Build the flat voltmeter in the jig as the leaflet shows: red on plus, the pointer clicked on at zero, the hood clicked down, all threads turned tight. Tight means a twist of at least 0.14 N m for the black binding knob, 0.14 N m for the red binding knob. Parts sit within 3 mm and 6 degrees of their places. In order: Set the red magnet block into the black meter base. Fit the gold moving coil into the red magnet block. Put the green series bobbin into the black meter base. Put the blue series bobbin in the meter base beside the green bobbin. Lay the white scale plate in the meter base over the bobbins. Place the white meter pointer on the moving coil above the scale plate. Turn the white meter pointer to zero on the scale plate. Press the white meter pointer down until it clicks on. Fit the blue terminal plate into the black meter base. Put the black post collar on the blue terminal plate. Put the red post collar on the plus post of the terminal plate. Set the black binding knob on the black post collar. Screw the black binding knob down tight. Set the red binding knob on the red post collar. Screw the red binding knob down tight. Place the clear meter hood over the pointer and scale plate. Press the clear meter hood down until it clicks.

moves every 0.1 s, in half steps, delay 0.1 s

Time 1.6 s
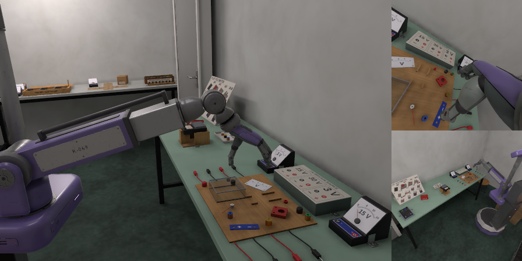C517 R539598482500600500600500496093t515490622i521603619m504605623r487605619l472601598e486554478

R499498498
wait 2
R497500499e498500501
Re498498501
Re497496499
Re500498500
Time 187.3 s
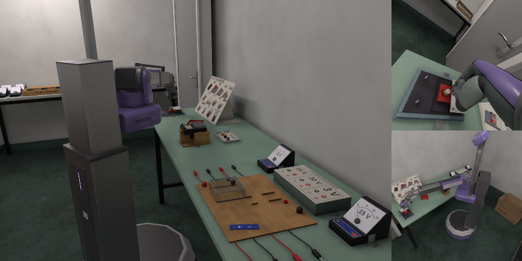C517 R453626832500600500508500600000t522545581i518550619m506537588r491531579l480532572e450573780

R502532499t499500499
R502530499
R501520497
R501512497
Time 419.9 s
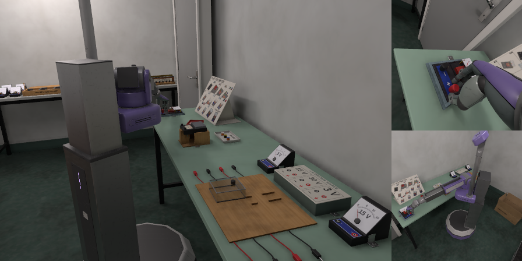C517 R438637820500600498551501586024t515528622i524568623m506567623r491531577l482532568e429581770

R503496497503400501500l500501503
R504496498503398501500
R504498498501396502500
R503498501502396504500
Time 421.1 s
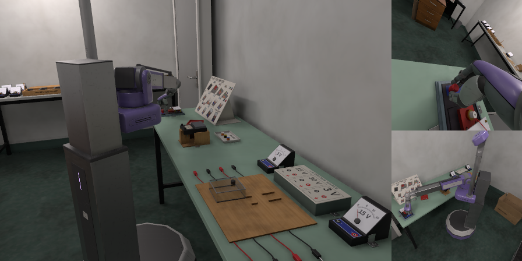C517 R439637821500600500410500544016t516532622i524563623m506562623r491531578l482532570e460582787

R498498496500578500500t500510497l501499496
R500498496500594500500t501507497i500497499r500499496l502499496
R499496498502602499500t502508497i499497499m499496498r500499496l502499496
R499496498502606499500t503508497i499495499m499494498r500499496l501499496
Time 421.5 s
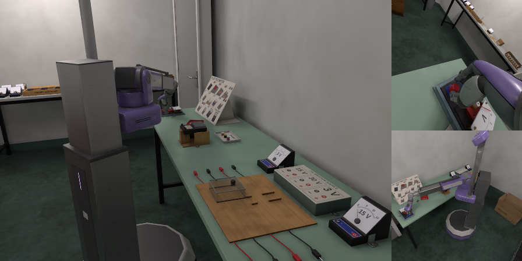C517 R439637820500600499446501584014t514534621i524562623m507563623r492530575l483531566e451581773

R498496496502606499500t503510497r500499496l501499496
R497496497502604499500t503511496i499494499m500494498r500499496l501499496
R496496500501602497500t502511496r500499496l501500497
R497496499501602497500i499493499r500499496
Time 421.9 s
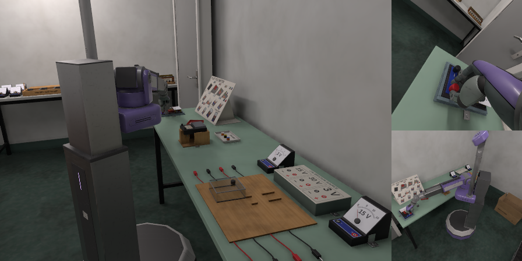C517 R439637820499600499516501599013t515534621i524562623m506562622r492529570l484530561e434581768

R498496501501604497500r500499496l500501498
R498496501501604497500
R498496501499604498500r500500496l500501498
R500496500499600498500
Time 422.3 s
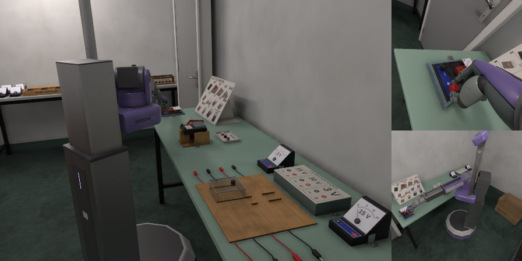C517 R439637820499600500578501563013t514534621i524561623m506562622r492528567l483531558e419581777

R500496500499596498500t502509497i499496499m500496498
R500496500499572498500t501504499i499499500m500499500r500500501l500500501
R500496500499540498500t501500500i500501500m500501500
R501496497497510499500t500499500
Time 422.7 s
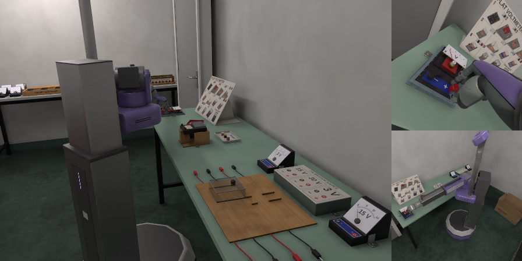C517 R438637821500600500599500511014t514533622i524562623m506562622r492528566l483531557e413582789

R501496497497488499500i500501500m500501500
R501496497500456500500t500499500i500501500m500501500
R501498497500426500500t500498499i500503500m500503500
R500498496500406500500t500497499i500504500m500504500
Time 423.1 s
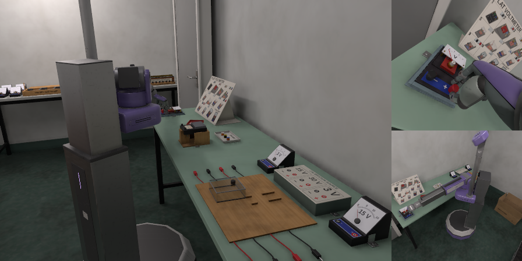C517 R439637821500600499596500528017t514531622i524563623m506564623r492528567l483531557e415582783

R501498497501398502500i500503500m500503500
R501496497503394501500t501498501i500503500m500501500r500500503l500499504
R503496497503394501500i500501500r500500505l500500504
R501498497503396501500r499502508l499501508
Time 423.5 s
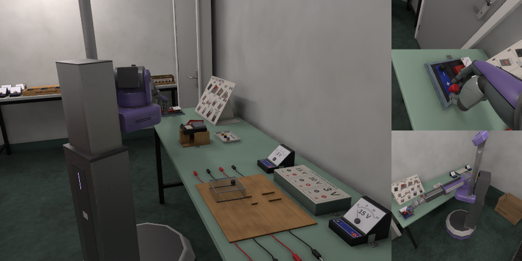C517 R439637820501600499554501584024t514528621i524567623m506567622r492528569l483530559e428581770

R501498497503400501500m500501500l500501505
R504498498501400502500r499502505l499502507
R504496498501396502500r500501503l500501506
R503496501501394502500r500501502l500501502
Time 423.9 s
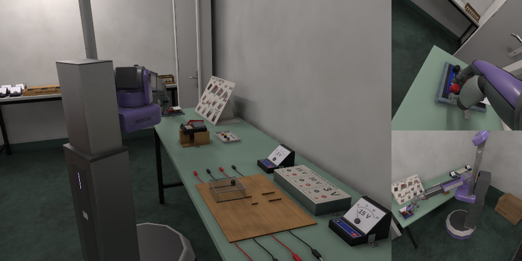C517 R439637820501600499486501599024t515528622i524567623m506567622r491530576l482532567e445581770

R502496499502394504500t500501500i499498500l500500503
R502498499502398504500t500505500i499495500m500496500
R502496499501404502500i500494499
R500496500499426503500t500505500i500494499m500496500
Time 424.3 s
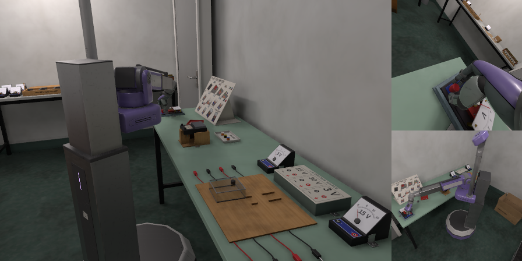C517 R439637820501600501424500565020t515530622i523564623m506566623r491531578l482532570e458582782

R500496500499456503500t500504500i500499500m500501500
R502496499499480503500t500501499i500501500m501500500
Rt500506497i499498499m500497499r500499498l501500499
R499498498t501511496i499494499m500494498r500499496l501499496
